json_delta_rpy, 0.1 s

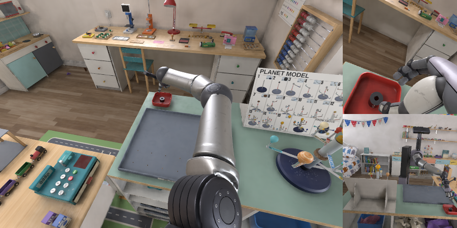R 456 -671 919, 37 0 -93, 1 -100 0, 39, tips 13 13 104, 20 65 105, 5 65 105, -8 33 55. Base. Head -62 46. Camera 81 -81 1430, 33 -61 -72, -88 -47 -1

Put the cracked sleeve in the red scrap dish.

{"arm": {"position": {"x": -10.4, "y": 15.9, "z": 6.7}}}
